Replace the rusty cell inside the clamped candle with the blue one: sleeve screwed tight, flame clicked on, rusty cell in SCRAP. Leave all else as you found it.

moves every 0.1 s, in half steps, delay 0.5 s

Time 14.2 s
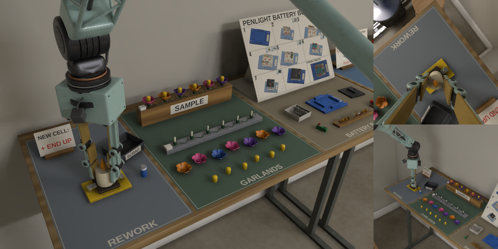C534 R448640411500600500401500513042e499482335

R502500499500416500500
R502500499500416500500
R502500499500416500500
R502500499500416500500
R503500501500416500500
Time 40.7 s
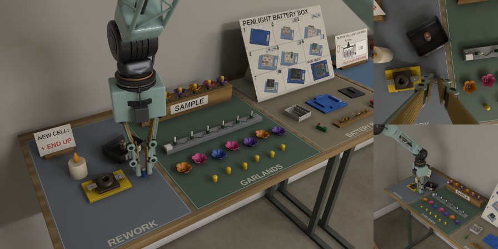C534 R471645422500600500596500526015e512483343

R413498459
R434516468
R459524480
R482518492
hold
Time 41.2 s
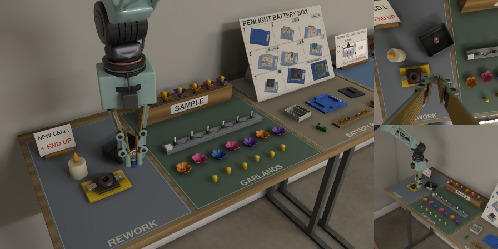C534 R463634418500600500596500526015e509477337

hold
hold
hold
R500504500
R500508500
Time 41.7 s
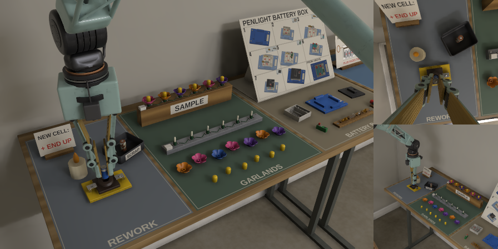C534 R448637411501600500596499527015e500480334

R500510500
R502508499
R500508500
R500510500
R500510500
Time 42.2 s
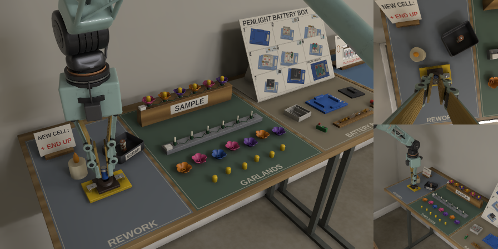C534 R448637411500600500596500526015e500480334

R500508500
hold
R500502500
hold
hold
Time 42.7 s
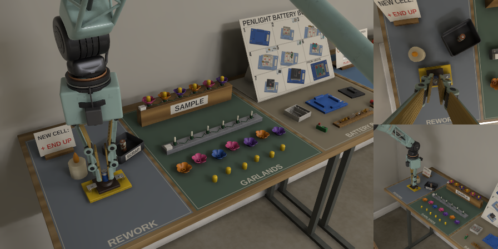C534 R448640411500600500596500526015e499482335

R500502500500500500515
hold
hold
hold
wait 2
R500468500500500500534
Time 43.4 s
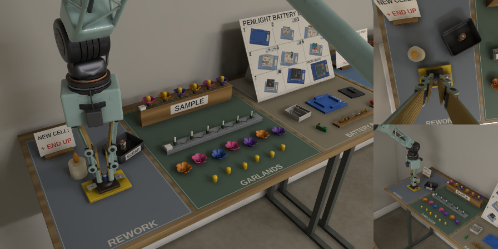C534 R448641411500600500596500526016e499482335

R495440503
R476422514
R451438527
R427466538
R417488544
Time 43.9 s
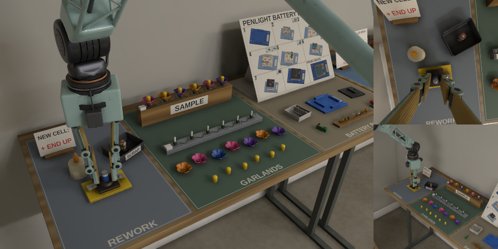C534 R448641411500600500596500526030e499483335

R426508539
R446514530
R472508516
R487506505
R497502499
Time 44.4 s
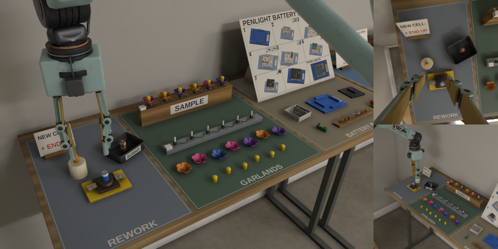C534 R437625417500600500596500526064e497482333

hold
R500504500
R501524502
R501546502
R499564503
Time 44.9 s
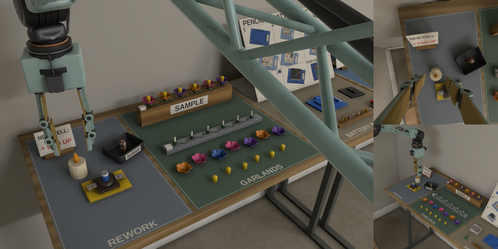C534 R427627423501600499596499526064e491496336

R501564502
R500556500
R500542500
R500522500
hold
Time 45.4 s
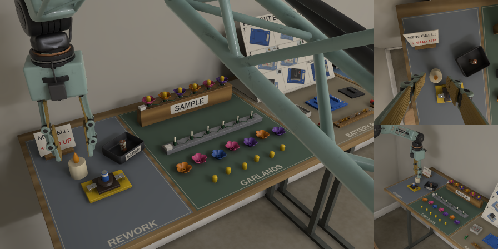C534 R427635423500600500596500526064e490500337

hold
R500498500500500500466
hold
hold
hold
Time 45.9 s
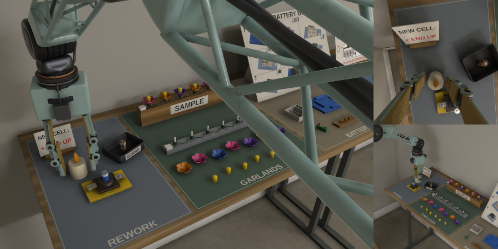C534 R427645423500600500596500526064e489505339

hold
hold
hold
hold
R500470500500496500500
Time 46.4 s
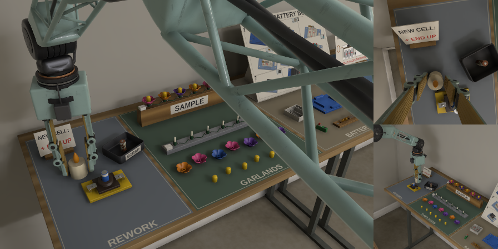C534 R428644423500600500596500526046e489505339

R502440499500494500500
R516414489500494500500
R537424477500496500500
R564448462497494499500
R582480454497494499500
